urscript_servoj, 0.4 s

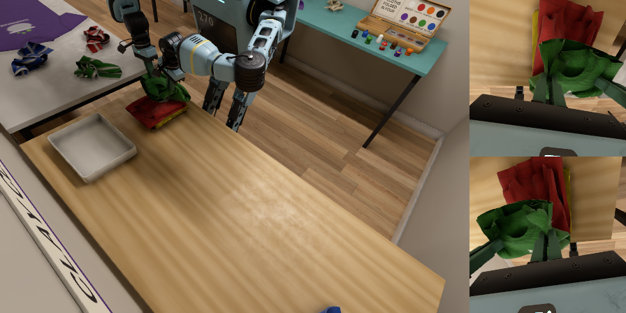R joints 111 31 -108 112 -89 63 -100, 405 -66 177, -1 21 -98, 1 -98 -21, 5. L joints 98 32 -92 114 83 -75 82, 397 57 178, -1 -21 -98, 0 -98 21, 7. Torso joints 483. Base. Camera 892 818 844, -50 -38 -78, -69 72 10
servoj([1.9362, 0.5330, -1.8778, 1.9620, -1.5478, 1.0970, -1.7515]) # right
rq_move(243) # right
servoj([1.7020, 0.5553, -1.6039, 1.9863, 1.4527, -1.3074, 1.4353]) # left
rq_move(238) # left
set_torso([0.483])
set_base([0.000, 0.000, 0.0000])

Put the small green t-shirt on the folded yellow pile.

servoj([1.8957, 0.5170, -1.9052, 1.9100, -1.5902, 1.0572, -1.7793]) # right
rq_move(255) # right
servoj([1.6756, 0.5399, -1.6397, 1.9293, 1.4157, -1.2647, 1.4055]) # left
rq_move(241) # left
